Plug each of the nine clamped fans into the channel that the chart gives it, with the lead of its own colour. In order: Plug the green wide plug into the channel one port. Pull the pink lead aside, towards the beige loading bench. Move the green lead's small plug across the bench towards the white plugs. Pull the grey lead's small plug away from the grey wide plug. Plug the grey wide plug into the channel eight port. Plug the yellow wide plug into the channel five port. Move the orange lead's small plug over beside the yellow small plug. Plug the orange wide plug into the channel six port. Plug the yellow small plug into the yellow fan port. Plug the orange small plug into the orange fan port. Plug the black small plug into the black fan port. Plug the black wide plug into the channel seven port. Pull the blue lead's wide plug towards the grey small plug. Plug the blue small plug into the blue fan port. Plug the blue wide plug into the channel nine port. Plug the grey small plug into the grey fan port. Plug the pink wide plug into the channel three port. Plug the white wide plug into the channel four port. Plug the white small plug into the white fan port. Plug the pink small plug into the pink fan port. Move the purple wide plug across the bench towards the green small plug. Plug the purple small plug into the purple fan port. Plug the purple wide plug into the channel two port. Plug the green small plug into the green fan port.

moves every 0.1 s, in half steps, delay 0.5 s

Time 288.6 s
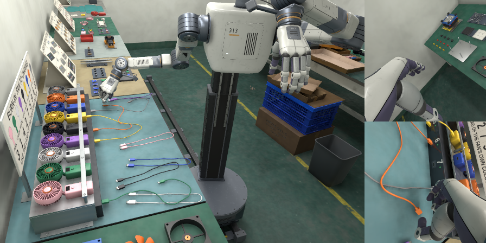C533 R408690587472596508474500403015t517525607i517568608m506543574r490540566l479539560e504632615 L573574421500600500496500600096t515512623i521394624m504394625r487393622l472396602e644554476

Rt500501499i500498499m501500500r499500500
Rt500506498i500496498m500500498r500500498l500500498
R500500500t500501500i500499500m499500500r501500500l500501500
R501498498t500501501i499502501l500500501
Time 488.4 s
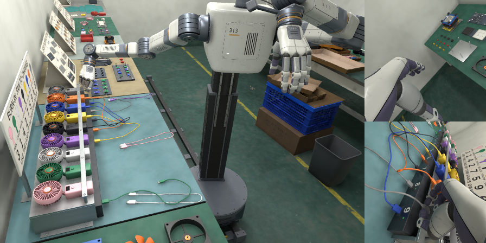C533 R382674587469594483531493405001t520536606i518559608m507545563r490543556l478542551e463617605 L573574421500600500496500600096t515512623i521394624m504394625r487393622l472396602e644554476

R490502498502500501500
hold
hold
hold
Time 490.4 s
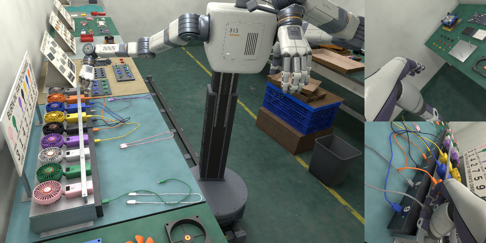C533 R382674587469594484532495405001t519536606i519559608m507545563r490543556l478542551e463617605 L574574421500600500496500600096t515512623i521394624m504394625r487393622l472396602e644554476

R497500501t500497500i500503500
Rt500495500i500504500
hold
Ri500502500m500499503r500498502l500499502
Rt499499500m500498507r500499504
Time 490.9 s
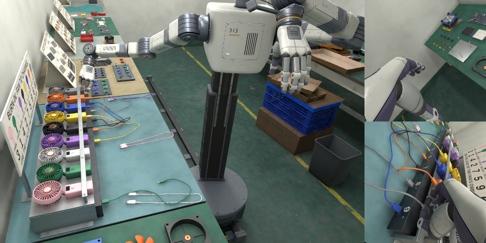C533 R382674587469594484531495405001t519536606i518559608m507545563r490543556l478542551e464617606 L573574421500600500496500600096t515512623i521394624m504394625r487393622l472396602e644554476

Rt499499500i499501500m500498507r500497505l501498505
Rm500500506r500499506l501497504
Rm500501505l501499505
Rr500501503l501499504
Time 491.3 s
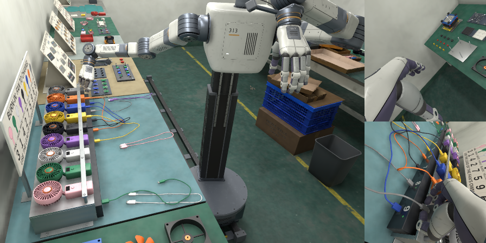C533 R382674587469594484531495405007t519532606i519563608m507545563r490543556l478542551e464617605 L573574421500600500496500600096t515512623i521394624m504394625r487393622l472396602e644554476

Rr500500502l500500502
Rr500500502l500500501
hold
hold
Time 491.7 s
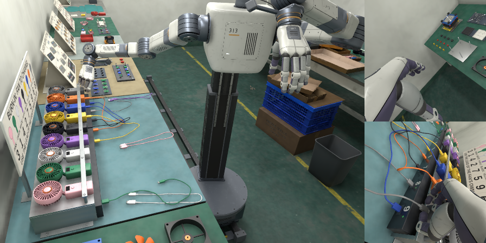C533 R382674587469594484531495405008t518530606i518564608m507543570r490540561l478540556e464617605 L573574421500600500496500600096t515512623i521394624m504394625r487393622l472396602e644554476

R509504504500500511500m500500501
R519508506499500522500
R523512508499500528500
R518512504499498528500
R508510501
R503506499499500508500
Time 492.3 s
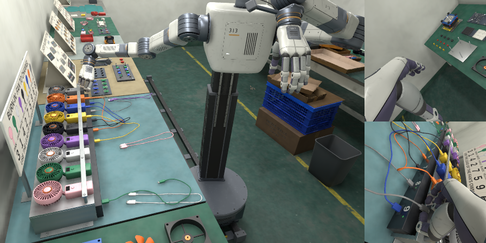C533 R382674587469594484531495405009t518530606i518564608m507544574r490540566l478539559e464617605 L573574421500600500496500600096t515512623i521394624m504394625r487393622l472396602e644554476

hold
Rt500505500i501495500
hold
Ri501495500
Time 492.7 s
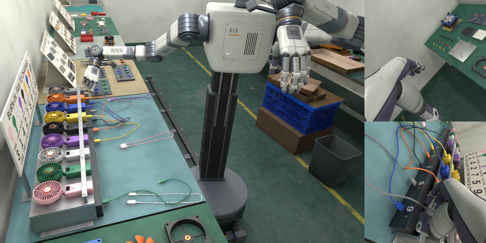C533 R385676588455588484532499405009t518530606i518564608m507544574r490540566l478539559e474623609 L573574421500600500496500600096t515512623i521394624m504394625r487393622l472396602e644554476

Ri500495500
Ri500495500
Rt499501500i500495500
Rt500502500i501495500
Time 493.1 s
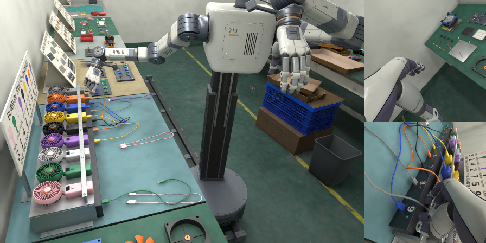C533 R385677588451586484532500405007t518531606i518563608m507544574r490540566l478539559e476625610 L573574421500600500496500600096t515512623i521394624m504394625r487393622l472396602e644554476

Rt500503500i501496500
Rt500504500i501495499
Rt500504500i501495499
Rt499505499i500496498
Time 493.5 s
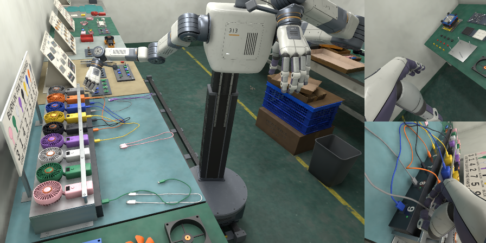C533 R385677588451586483532500405000t518535606i518556608m507544574r490540566l478539559e476625610 L573574421500600500496500600096t515512623i521394624m504394625r487393622l472396602e644554476

Rt500505499i500499499
Rt499502498i500497498
Rt500505496i501493495m500500498r500500499l501500499
Rt501509494i502490493m500500497r500500497l501500497
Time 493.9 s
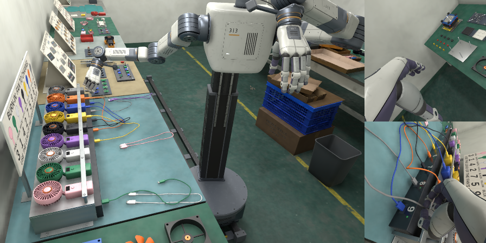C533 R385677588451586483532500405000t518537607i520552608m507544574r490540566l478539559e476625610 L573574421500600500496500600096t515512623i521394624m504394625r487393622l472396602e644554476

Rt501511493i503489492m500500497
R498500499501500498500m500500497r500500497l501500497
R497498501505500489500i502490494m500500497r500500497
R496494500506500481500m500500497l500500498
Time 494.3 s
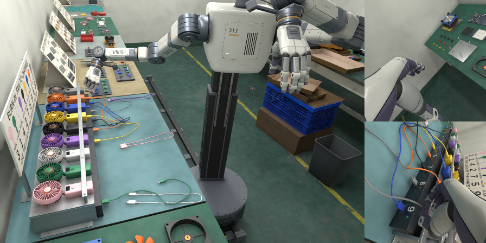C533 R385677588451586483532500405000t518539607i519551609m507544574r490540566l478539559e476625610 L573574421500600500496500600096t515512623i521394624m504394625r487393622l472396602e644554476

R495492498509500475500m500500497r500500497l500500498
R493492497509500475500m500500497l500500498
R489494495505500483500m500500497r500501497l500501498
R485496494503500493500m500500497l500501498
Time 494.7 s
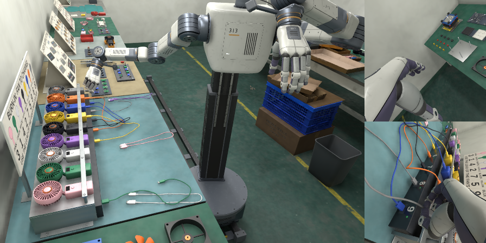C533 R385677588452586484532500405000t518540606i520549606m507544571r490540562l479539556e476625610 L573574421500600500496500600096t515512623i521394624m504394625r487393622l472396602e644554476

R484500491508500501500m500500497
R482502490512500503500m500501498r500501499l500501499
R480502491498500499500
R479502493481500494500r499501499l500501499
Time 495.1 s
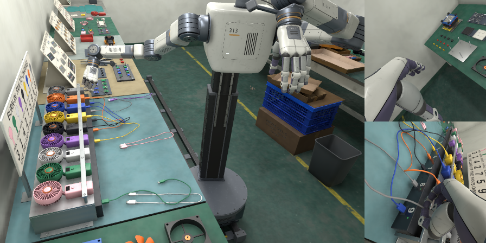C533 R385676588464593488532500405000t519540606i520549607m507544567r490540559l479539554e470620609 L573574421500600500496500600096t515512623i521394624m504394625r487393622l472396602e644554476

R481504494485500495500r499501499
R483502493502500501500
R483500493509500504500r500501499
hold
